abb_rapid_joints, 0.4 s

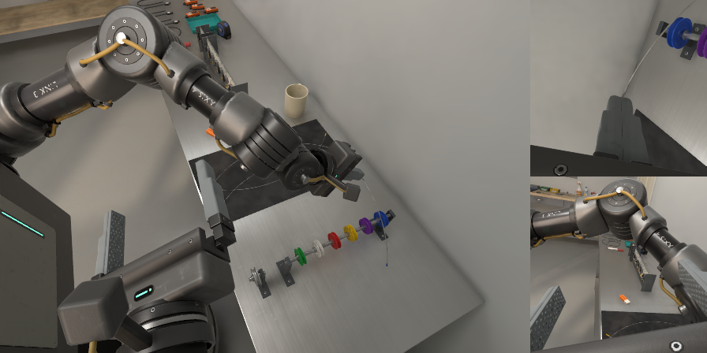R joints 73 29 -5 140 -73 12 -79, 372 -73 431, 13 99 -10, 92 -8 39, 110. L joints 115 -8 -123 71 -52 -19 -95, 747 -28 202, 82 -5 -57, -57 -7 -82, 0. Torso joints 679. Base. Camera 414 -252 686, 24 51 -82, 91 -42 1
T_ROB_R: MoveAbsJ [73.4,29.2,-5.0,139.8,-73.2,11.7,-79.2], vmax, fine, tool0;
T_ROB_R: g_MoveTo 110.0;
T_ROB_L: MoveAbsJ [115.1,-8.3,-122.8,71.4,-51.5,-19.4,-94.9], vmax, fine, tool0;
T_ROB_L: g_MoveTo 0.0;
Set_torso [678.5];
Set_base [0.0,0.0,0.0];

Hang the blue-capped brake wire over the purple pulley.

T_ROB_R: MoveAbsJ [73.4,29.2,-4.9,139.9,-73.1,11.8,-79.2], vmax, fine, tool0;
T_ROB_L: MoveAbsJ [107.3,-11.7,-121.4,65.9,-51.5,-24.6,-97.3], vmax, fine, tool0;
Set_base [0.2,0.0,0.0];
